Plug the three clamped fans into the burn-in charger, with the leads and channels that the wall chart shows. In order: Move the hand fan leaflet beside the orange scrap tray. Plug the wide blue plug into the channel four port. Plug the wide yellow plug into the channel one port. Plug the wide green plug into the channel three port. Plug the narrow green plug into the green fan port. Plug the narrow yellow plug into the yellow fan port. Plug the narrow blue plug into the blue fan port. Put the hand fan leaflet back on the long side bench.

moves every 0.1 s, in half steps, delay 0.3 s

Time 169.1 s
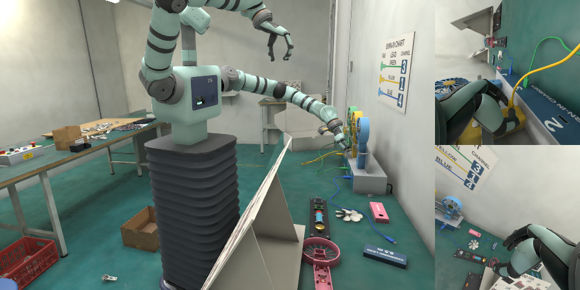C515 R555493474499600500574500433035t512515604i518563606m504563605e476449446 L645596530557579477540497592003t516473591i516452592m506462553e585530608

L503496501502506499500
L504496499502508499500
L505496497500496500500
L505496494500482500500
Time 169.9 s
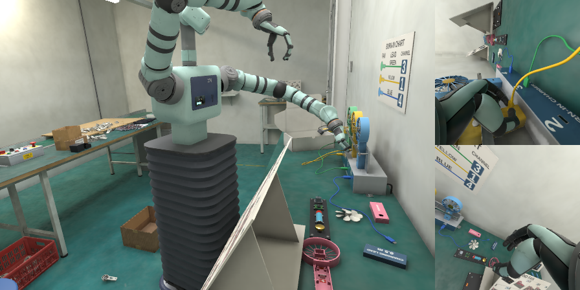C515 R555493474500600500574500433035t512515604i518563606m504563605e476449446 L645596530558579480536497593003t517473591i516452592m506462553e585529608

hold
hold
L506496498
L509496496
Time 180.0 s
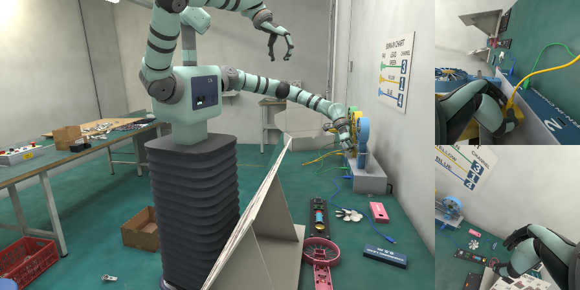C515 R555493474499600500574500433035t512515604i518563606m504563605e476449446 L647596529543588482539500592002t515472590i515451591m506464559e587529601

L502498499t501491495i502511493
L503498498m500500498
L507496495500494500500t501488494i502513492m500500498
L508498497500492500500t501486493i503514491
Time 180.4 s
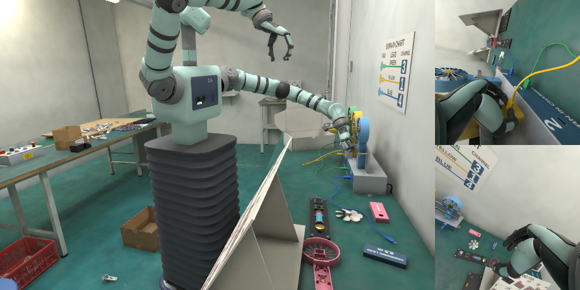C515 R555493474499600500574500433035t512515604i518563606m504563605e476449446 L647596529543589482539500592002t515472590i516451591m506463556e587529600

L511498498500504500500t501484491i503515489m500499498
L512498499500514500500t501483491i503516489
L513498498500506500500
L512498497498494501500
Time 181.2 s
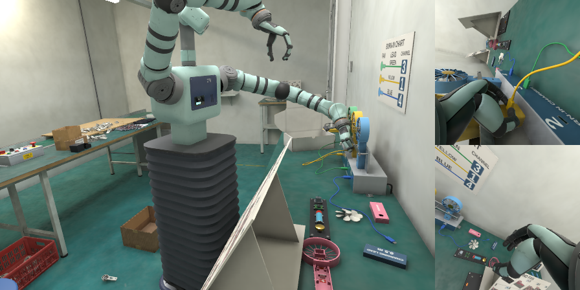C515 R554493474500600500574500433035t512515604i518563606m504563605e476449446 L647596529543588481540500592003t517473590i516452591m505462553e587530598

L511498498t500491496i502509495
Lt499500500i500501500
L509498499501498502500t500501500i500499500
L506498498t500502500i499498500
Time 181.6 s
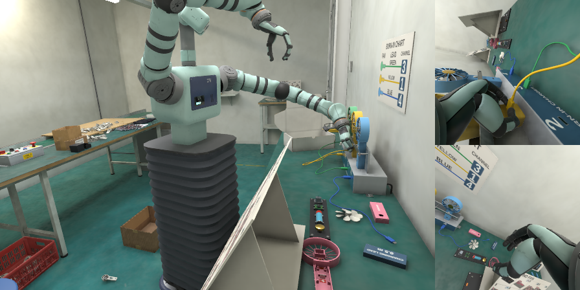C515 R554493474500600500574500433035t512515604i518563606m504563605e476449446 L647596529543588481540500592003t517473590i516452591m505462553e587530599

L503498501500496500500t500503500i499497500
L499498503t500503500i499497500
L492498506500496500500
L487498509499496498500t499500500
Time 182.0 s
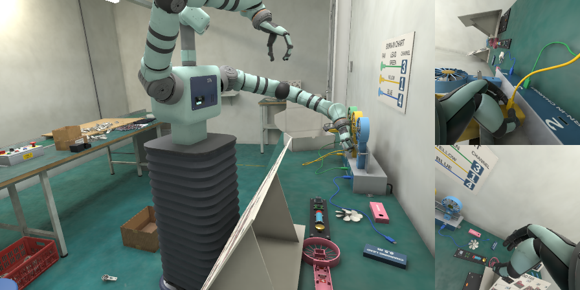C515 R555493474499600500574500433035t512515604i518563606m504563605e476449446 L647596529544588482539499592006t517475590i516450591m505462553e587530600

L481496508498496497500t500499500i500498500m500500501
L478494508498496497500t499499500m500501505
L482494505498496497500
L488496503t499500501i500499500m500500505
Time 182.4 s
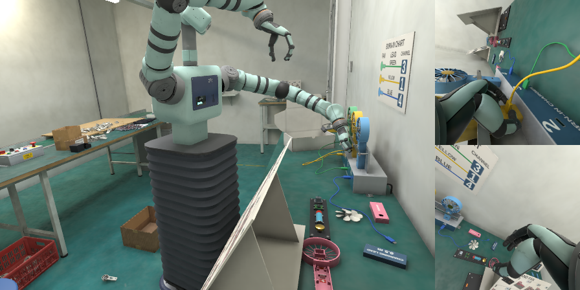C515 R555493473499600500574500433035t512515604i518563606m504563605e476449446 L646597530546587482537500593009t516477590i515448591m505462553e587529603

Lm500500505
hold
Lm500500503
Lm500500502
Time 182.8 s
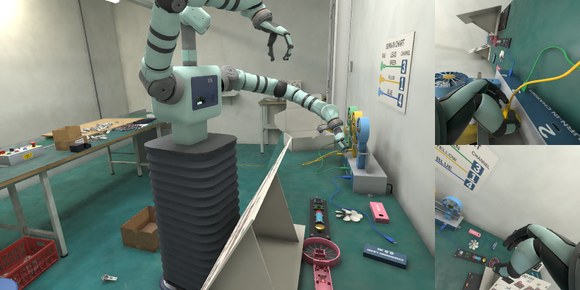C515 R555493474499600500574500433035t512515604i518563606m504563605e476449446 L643596531548586482535500594009t515476590i515446591m505463559e586528608

hold
hold
hold
hold
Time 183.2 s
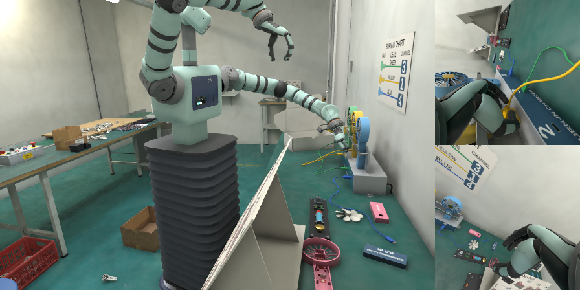C515 R555493474499600500574500433035t512515604i518563606m504563605e476449446 L643597531547586482535500594009t515476591i515446591m505463562e586528608

hold
L493496500t499498500i500502500
L490494500t499495500i500505500
hold
Li500505500
Li500505500
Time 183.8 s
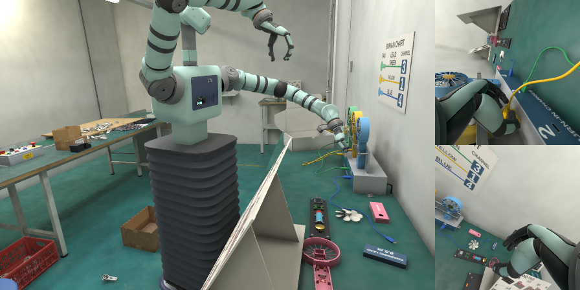C515 R555493474499600500574500433035t512515604i518563606m504563605e476449446 L643597531547586482535500594008t515476591i515446591m505463562e586528608

Lt500499500i500505500
Lt500498500i500505500
Lt500501500i500501500
Lt501497498i501503498m500500499
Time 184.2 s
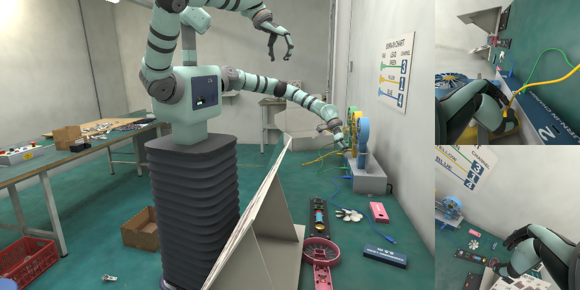C515 R555493474499600500574500433035t512515604i518563606m504563605e476449446 L642596531547586482535500594001t514471591i515452592m505463562e586528608

Lt501494496i501506496m500500497
Lt501492496i502508496
Lm500500497
Lm500500497
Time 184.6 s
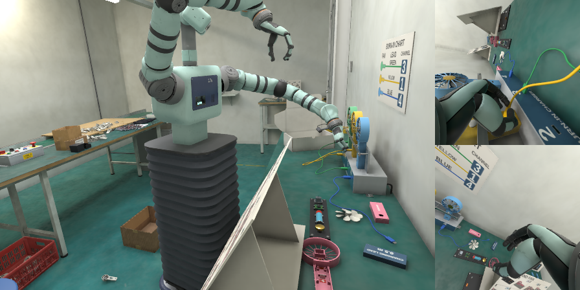C515 R555493474499600500574500433035t512515604i518563606m504563605e476449446 L642596531548586482535500594000t514471591i516454592m505463562e586528608

L499496498i500507496
L501496497m500500497
L502496496
L504496495
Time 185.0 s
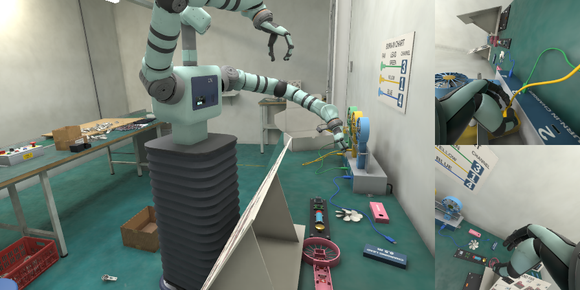C515 R555493474499600500574500433035t512515604i518563606m504563605e476449446 L642596531547586482535500594000t515471591i518455592m505463558e586528608

L504496495500496500500m500500498
L505496494500494500500
L507496495501502497500
L509496499501512497500t500491496m500499498
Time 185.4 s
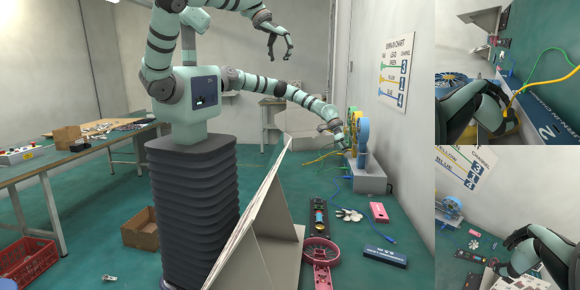C515 R555493474500600500574500433035t512515604i518563606m504563605e476449446 L643596531547586482535500594000t515471591i517455592m505463556e586528607

L509496499500506500500
L508496497500496500500
hold
hold
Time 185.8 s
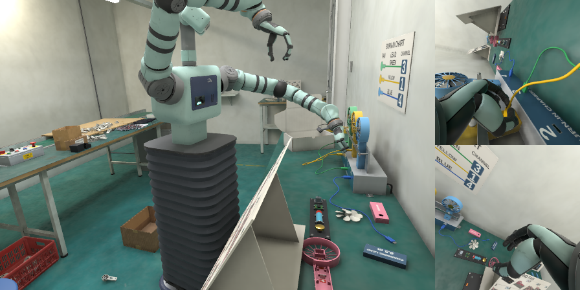C515 R554493474500600500574500433035t512515604i518563606m504563605e476449446 L643596531547586482537500593000t516471591i517455591m505463554e586529607

hold
L509494496t501488494i501509495
L512494497i501510495
L515494497
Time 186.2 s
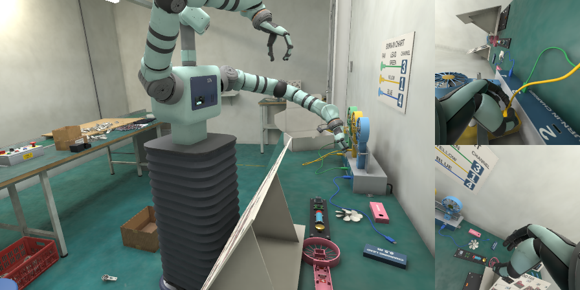C515 R555493474500600500574500433035t512515604i518563606m504563605e476449446 L643596531548586483535500594000t515471591i517455591m505462553e586528607

L518496498i502510495
hold
L518498495
L517496493
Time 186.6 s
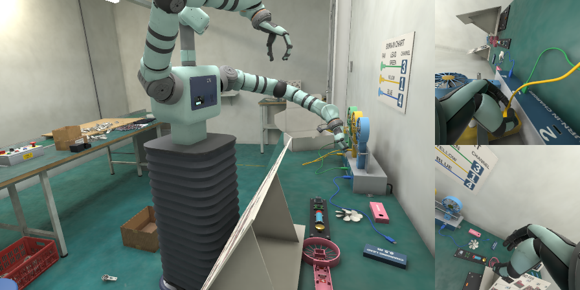C515 R554493474500600500574500433035t512515604i518563606m504563605e476449446 L642596531547586483535499593000t515472591i516455591m505462553e586529606

hold
hold
L516492499
hold
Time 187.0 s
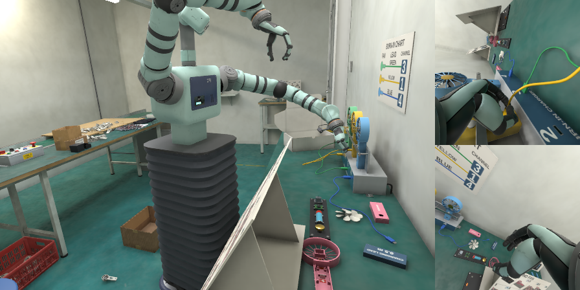C515 R554493474500600500574500433035t512515604i518563606m504563605e476449446 L643597530547586482535500594000t517468589i517458589m505462553e586529606

hold
L516494499
hold
hold
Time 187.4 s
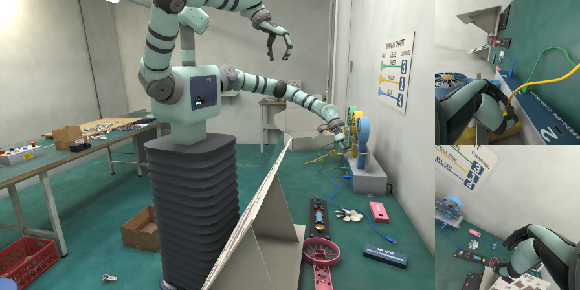C515 R554493474500600500574500433035t512515604i518563606m504563605e476449446 L643597530547586482535500594000t517468589i517458589m505462553e586529606

L510494500t499492497i501506498m500500501
L504494502t498498499i499498500m500501504
L501494502t498505501i499490502m500500505
L497494502t498508502i498488502m500501506
Lt497510502i498488502
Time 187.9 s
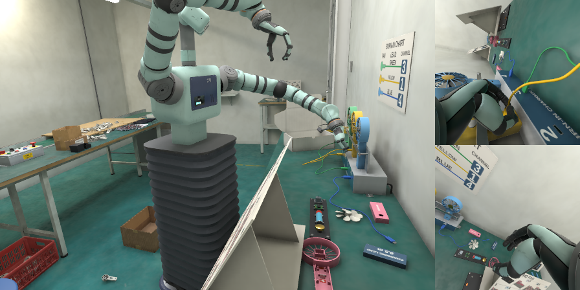C515 R554493474500600500574500433035t512515604i518563606m504563605e476449446 L643596530548586482535500594000t517468589i516457590m505462553e586529606

L496494501t498507501i498490501m500500505
L496492501t500502500i500497500m500500504
L497492499i500501500
L503494498m500500501
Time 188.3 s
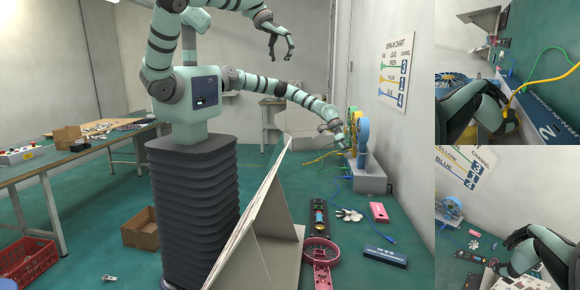C515 R555493474499600500574500433035t512515604i518563606m504563605e476449446 L643597531548586482535500594007t515475591i515446592m505463559e586528607

L508496497
L508496494
L507494495
hold
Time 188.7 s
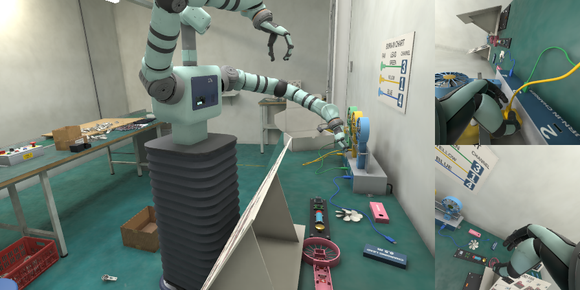C515 R555493474499600500574500433035t512515604i518563606m504563605e476449446 L643596531548586483535500594011t515477591i514444592m505463563e586528607

hold
L497496499
hold
Lt500499500i500503500
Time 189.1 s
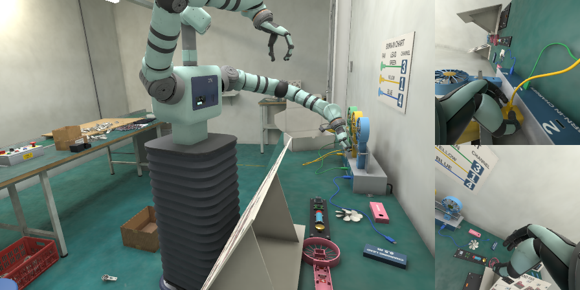C515 R555493474499600500574500433035t512515604i518563606m504563605e476449446 L645596530548586482535500594010t515477591i514445592m505463563e586528606

Lt500496500i501505500
hold
Li501505500
Lt500498500i500505500
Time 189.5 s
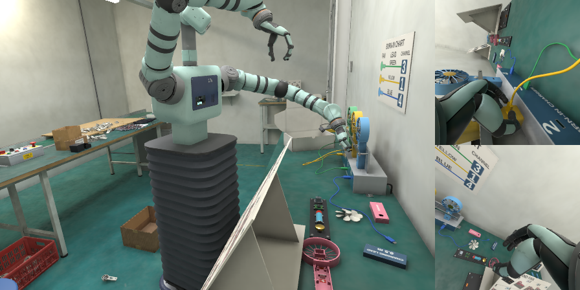C515 R555493474499600500574500433035t512515604i518563606m504563605e476449446 L645596530548586483535500594009t515476591i515446592m505463563e586528605

Lt500498500i500503500
Lt500502499i500501499
Lt500495496i501507495m500500498
Lt501487492i503514491m500500497
Lt502482490i504518488
Li504517488m500500497
Lt502482490i504519487m500500497
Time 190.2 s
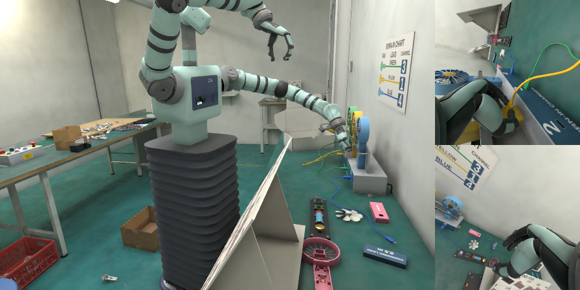C515 R555493474499600500574500433035t512515604i518563606m504563605e476449446 L645596530548586483535500594003t515473590i515451591m505463562e586528605

hold
Lm500500497
hold
hold
L496496501m500500498
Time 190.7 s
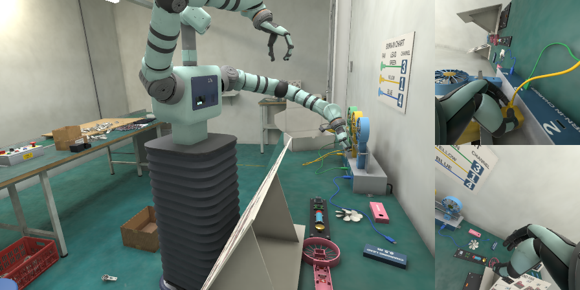C515 R555493474499600500574500433035t512515604i518563606m504563605e476449446 L645596530548586483535500594002t515472590i516451592m505463558e586528605

hold
L494496502
L492496503m500499498
hold
L489496502
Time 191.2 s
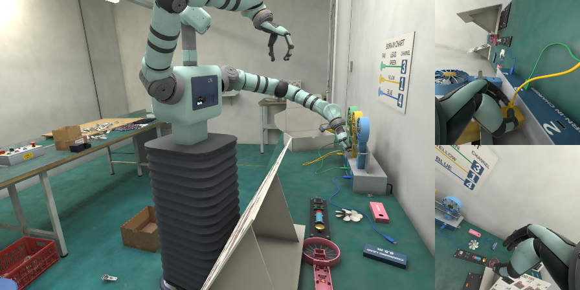C515 R555493474499600500574500433035t512515604i518563606m504563605e476449446 L645596530548586483535500594002t515472590i516452592m506463554e586528606

hold
hold
hold
hold
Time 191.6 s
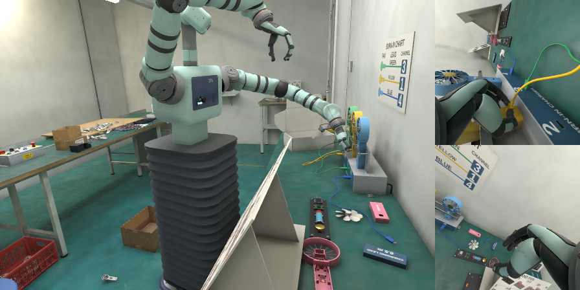C515 R555493474499600500574500433035t512515604i518563606m504563605e476449446 L645596530548586483535500594002t513472590i516452593m506462553e586528606

hold
hold
hold
hold
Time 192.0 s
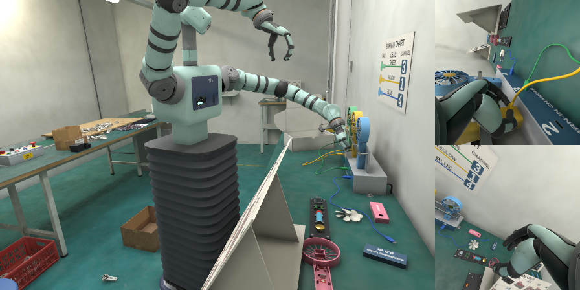C515 R555493474499600500574500433035t512515604i518563606m504563605e476449446 L644596530548586483535500594002t513472590i516452592m506462553e586528606

L493494500494500502500
L493494500489500502500
L491494501492500503500t505482489
hold
L488494501
L487494502
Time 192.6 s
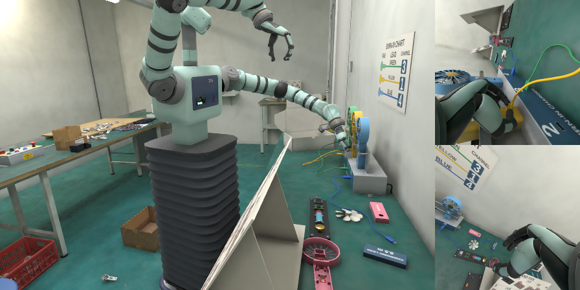C515 R555493474499600500574500433035t512515604i518563606m504563605e476449446 L644596530547586479535503594002t513472590i516452592m506462553e586529607

hold
hold
hold
hold
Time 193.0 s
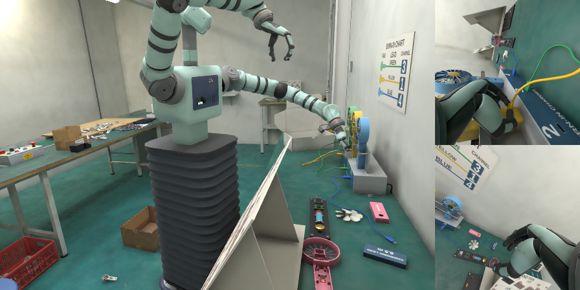C515 R555493473499600500574500433035t512515604i518563606m504563605e476449446 L644596530546586478535505594002t513472591i516452593m506462553e585529608

hold
L496494501
hold
hold
hold
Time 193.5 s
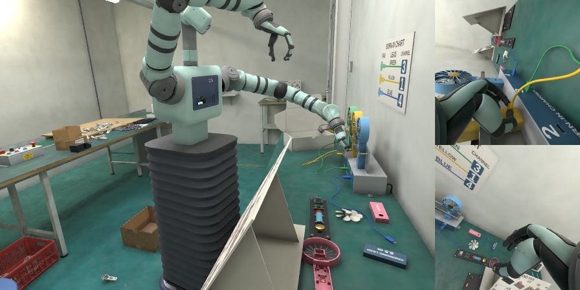C515 R555493474499600500574500433035t512515604i518563606m504563605e476449446 L644596530546586478535505594002t513472591i516452593m506462553e585530608

L497496499
Lt506482488
hold
hold
